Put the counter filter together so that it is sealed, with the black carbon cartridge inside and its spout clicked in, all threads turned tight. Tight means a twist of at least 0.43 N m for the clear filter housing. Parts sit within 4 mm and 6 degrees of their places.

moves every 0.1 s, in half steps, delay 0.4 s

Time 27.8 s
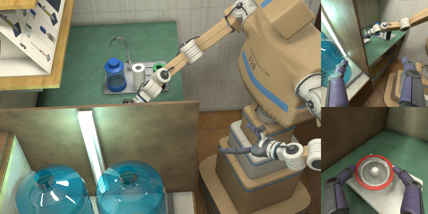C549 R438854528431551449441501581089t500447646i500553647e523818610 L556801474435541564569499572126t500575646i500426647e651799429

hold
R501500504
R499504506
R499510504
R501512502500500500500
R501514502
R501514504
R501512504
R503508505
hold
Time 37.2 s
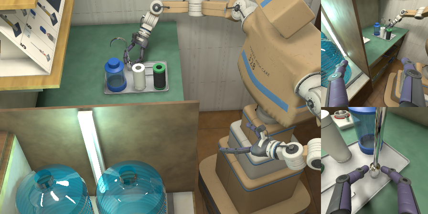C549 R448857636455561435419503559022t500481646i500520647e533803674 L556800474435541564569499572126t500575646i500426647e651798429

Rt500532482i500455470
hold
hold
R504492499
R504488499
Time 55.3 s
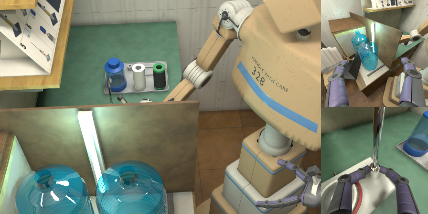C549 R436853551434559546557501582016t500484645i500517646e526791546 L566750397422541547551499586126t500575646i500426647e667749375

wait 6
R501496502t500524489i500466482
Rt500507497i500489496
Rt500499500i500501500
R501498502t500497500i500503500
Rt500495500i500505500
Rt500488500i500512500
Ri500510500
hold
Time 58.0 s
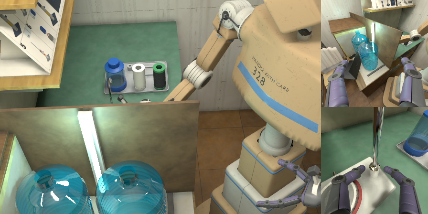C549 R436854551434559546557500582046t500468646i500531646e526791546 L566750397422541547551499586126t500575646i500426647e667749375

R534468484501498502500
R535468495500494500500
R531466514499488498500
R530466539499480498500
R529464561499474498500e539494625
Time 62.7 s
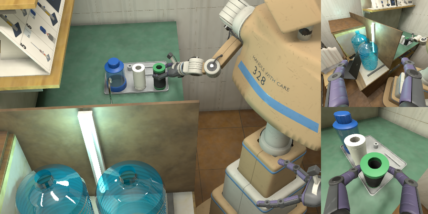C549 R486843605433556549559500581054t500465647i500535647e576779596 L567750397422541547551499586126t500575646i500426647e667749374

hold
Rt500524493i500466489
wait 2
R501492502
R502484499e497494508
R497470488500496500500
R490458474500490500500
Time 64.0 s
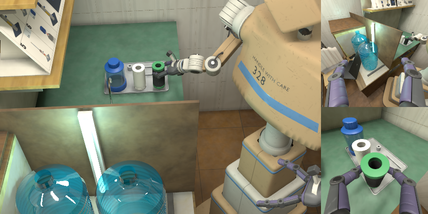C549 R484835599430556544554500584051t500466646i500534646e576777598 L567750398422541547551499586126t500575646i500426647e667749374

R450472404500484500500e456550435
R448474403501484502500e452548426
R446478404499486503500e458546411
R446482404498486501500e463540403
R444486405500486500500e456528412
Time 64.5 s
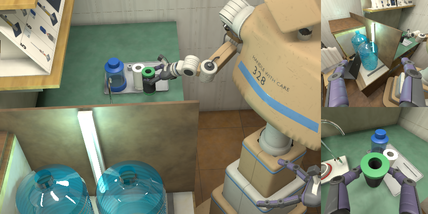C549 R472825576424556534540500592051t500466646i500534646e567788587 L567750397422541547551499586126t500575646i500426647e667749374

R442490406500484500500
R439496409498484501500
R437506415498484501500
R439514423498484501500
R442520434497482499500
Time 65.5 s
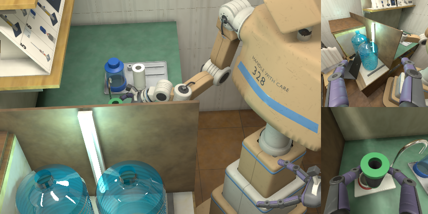C549 R441826531418556513515499599051t500466646i500534646e543796555 L566750397422541547551499586126t500575646i500426647e667749375

R499502503
hold
hold
hold
hold
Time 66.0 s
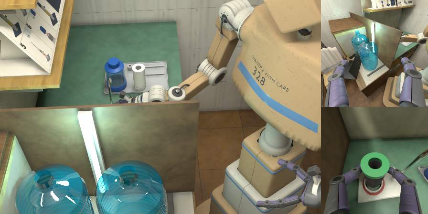C549 R437830527417555508510500600051t500466646i500534646e541796556 L567750397422541547551499586126t500575646i500426647e667749375

R502502504
R504508503499500498500
R503516501
R503522501
R501524502
R502524504
R502516504
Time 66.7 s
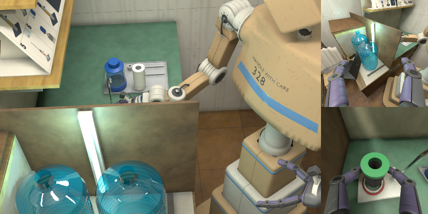C549 R437831527418556508510500600051t500466646i500534646e541796555 L567750397422541547551499586126t500575646i500426647e667749375

R501512502
R501506502
R501502502
hold
hold
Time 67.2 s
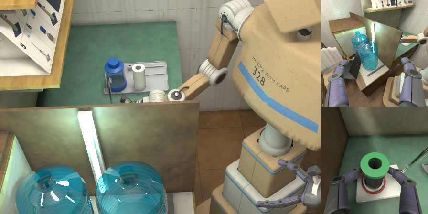C549 R437837527418556508510500600051t500466646i500534646e542796555 L566750397422541547551499586126t500575646i500426647e667749375

R502500504t500512498i500482496
Rt500499500i500499500
Rt500498500i500502500
Rt500496500i500504500
Rt500491500i500510500
Rt500488500i500511500
Rt500493500i500507500
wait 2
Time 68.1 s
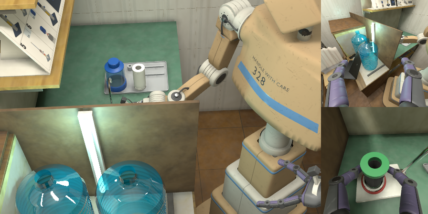C549 R438838527418556508510500600058t500462646i500537647e542796554 L567750397422541547551499586126t500575646i500426647e667749375

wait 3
R503492501t500503500i500496500
R507484501t500511500i500485499
R512474501t500505500i500493500
R517466503500502500500t500499500i500502500
R525452510501504502500e509502509
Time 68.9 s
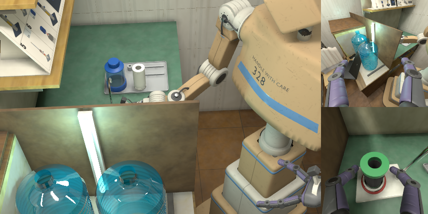C549 R438838527418556508510500600074t500454646i500545647e542796555 L567750397422541547551499586126t500575646i500426647e667749375

R529442519502506504500i500505500e510502513
R532440540500508504500
R535442561501512506500
R533452584501514506500
R526464598503516505500
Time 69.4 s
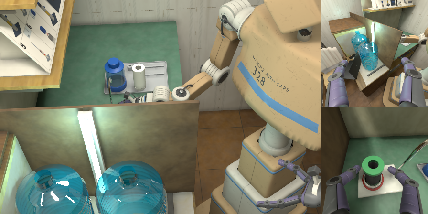C549 R443828529417555510512500599068t500457646i500542647e545797557 L567750397422541547551499586126t500575646i500426647e667749375

R519476610502516504500e521488563
R514486613502514504500e518482576
R507492618501514502500e520476584
R501496615501514502500e519470577
R496500613501514502500e515464575
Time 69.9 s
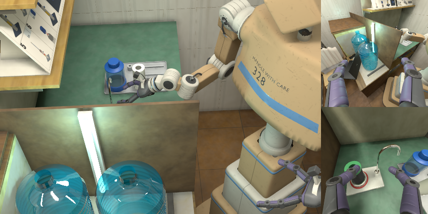C549 R451817550417552519523500597069t500457646i500542646e552796568 L567750397422541547551499586126t500575646i500426647e667749375

R491504613500514500500
R481506611500514500500
R474506605500514500500
R470508591499514498500e485484525
R469506574499512498500e476490516
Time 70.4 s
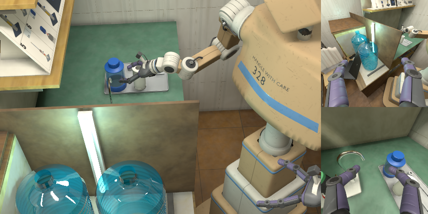C549 R451816580419550530535500594069t500457646i500542646e557787589 L567750397422541547551499586126t500575646i500426647e667749375

R473504555499510498500e477496507
R480500534499506498500e482498500
R489498519
R495498509500502500500
hold
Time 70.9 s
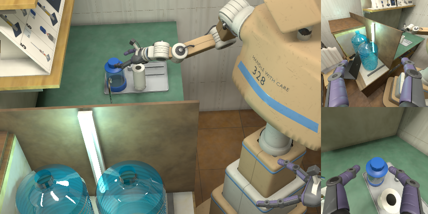C549 R443819602424551539545500589069t500457646i500543646e553784594 L566750398422541547551499586126t500575646i500426647e667749374

hold
hold
hold
hold
R497504504
R494510505
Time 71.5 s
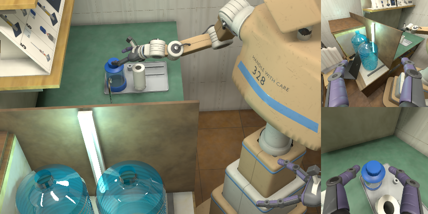C549 R441819604425552540547500588069t500457646i500543646e551784594 L566750398422541547551499586126t500575646i500426647e667749375

R489520505498500501500
R484528508
R483532510
R483530510
R486526509
R490520507
R494510505
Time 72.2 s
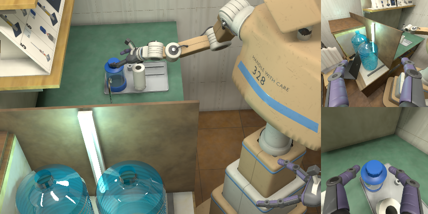C549 R438824606424552540547500588069t500457646i500543646e548785592 L566750398422541547551499586126t500575646i500426647e667749375

R497504504
hold
hold
hold
Rt500512500i500488500
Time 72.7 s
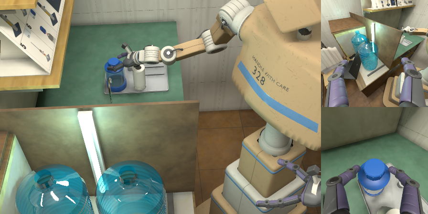C549 R434830608424552540547500588069t500457646i500543646e544786589 L566750398422541547551499586126t500575646i500426647e667749375

hold
Rt500512500i500488500
Rt500511500i500488500
Rt500508498i500488497
Rt500520493i500470489
Rt500531487i500455478
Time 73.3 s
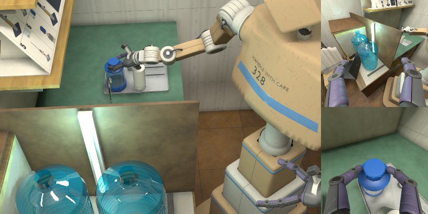C549 R434830607424552540547500588050t500467646i500533647e544786589 L566750398422541547551499586126t500575646i500426647e667749375

Rt500532487
Rt500534486i500454477
hold
hold
R500492500e497496508
R499484498
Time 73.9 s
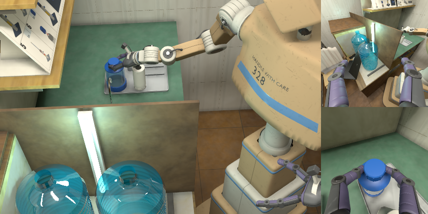C549 R434830607424552540547500588044t500470646i500531646e544786589 L566750398422541547551499586126t500575646i500426647e667749375

R492468493
R485456483
R472442469500498500500
R462432456500496500500
R457426447e450488493
R456422439500496500500e445484491
R459424437500496500500e443484487
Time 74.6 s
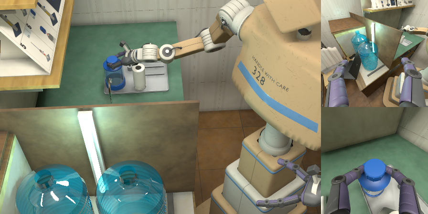C549 R432824605424552540547500588044t500470646i500531646e541785590 L566750398422541547551499586126t500575646i500426647e667749374

R465424435500494500500e444484484
R468422429500494500500e444482484
R474422426499492503500e444478484
R480424425499492503500
R486424423500492500500
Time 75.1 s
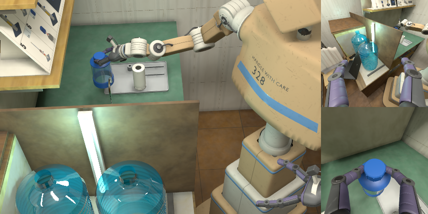C549 R420806590423552537544500590044t500470646i500531646e528781588 L566750398422541547551499586126t500575646i500426647e667749375

R491428420500490500500
R497432419500488500500
R507436417498488501500
R515440411498486501500
R524452411500482500500
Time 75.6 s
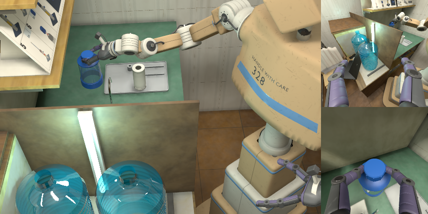C549 R414786570421552532538500593044t500470646i500531646e514774584 L566750398422541547551499586126t500575646i500426647e667749375

R534466413499480498500
R547484416499478498500
R557504424500476500500
R564530439498474501500
R566550453498474501500
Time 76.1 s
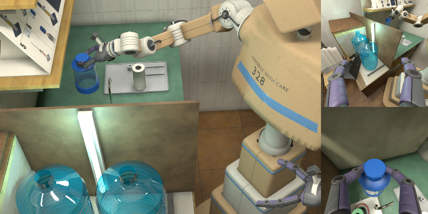C549 R416772547417551522525500597044t500470646i500531646e505769579 L566750398422541547551499586126t500575646i500426647e667749375

R561558469500478500500
R551556482500482500500
R536544492499488498500
R524530495499492498500
R514514498
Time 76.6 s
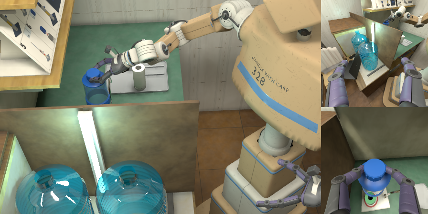C549 R431779529414551504504500600044t500470646i500531646e509769585 L566750397422541547551499586126t500575646i500426647e667750375

hold
hold
hold
hold
R503502501
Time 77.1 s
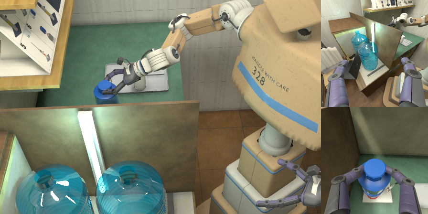C549 R438788527414552497496500600044t500470646i500531646e512768590 L566750397422541547551499586126t500575646i500426647e667749375

R501512502
R501524502501498502500
R503538501e484470514
R504550503e481470507
R504560503e489496492
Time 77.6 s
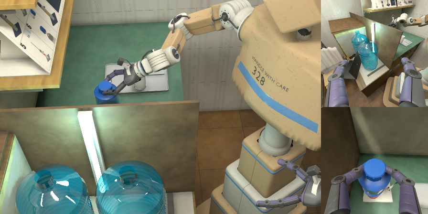C549 R438789527415552497496500600044t500470646i500531646e512768590 L566750397422541547551499586126t500575646i500426647e667749375

R504566500e501516484
R504566500
R503558501
R505552502
R504536503
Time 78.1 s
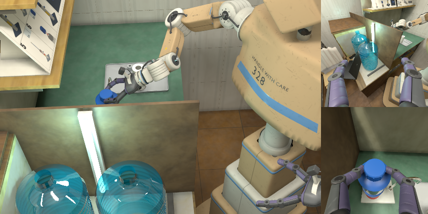C549 R437804527414551496496500600044t500470646i500531646e509764590 L566750398422541547551499586126t500575646i500426647e667749375

R503524501
R503512501
R503504501
hold
hold
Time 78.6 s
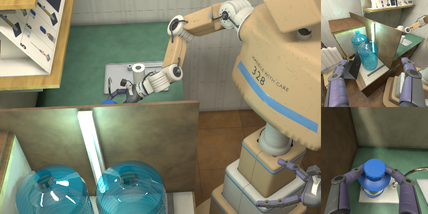C549 R437816527414551496496500600044t500470646i500531646e512769587 L566750398422541547551499586126t500575646i500426647e667749375

hold
hold
hold
hold
hold
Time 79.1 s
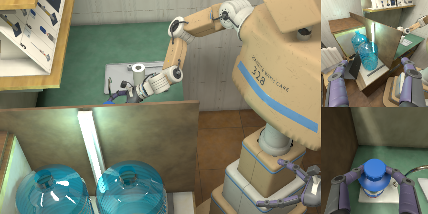C549 R438817527414551496496500600044t500470646i500531646e512770587 L566750397422541547551499586126t500575646i500426647e667749375

R503500501
R503504501
R504510500
R504512500
R504512503
R503510501e498502496
R503506501e496500497
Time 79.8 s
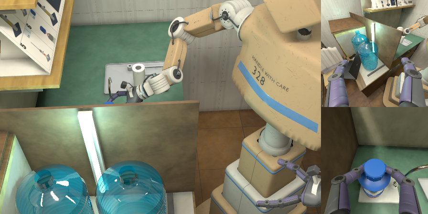C549 R438819527414551496495500600044t500470646i500531646e512771587 L566750397422541547551499586126t500575646i500426647e667749375

R501502502
R501500502
hold
hold
hold
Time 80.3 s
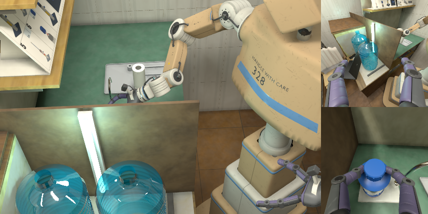C549 R438822527414551496495500600044t500470646i500531646e512771586 L566750397422541547551499586126t500575646i500426647e667749375

Rt500525491i500463485
Rt500509498i500486497
Rt500499500i500501500
Rt500497500i500503500
Rt500495500i500504500
R503498501t500487500i500511500
Rt500490500
Ri500506500
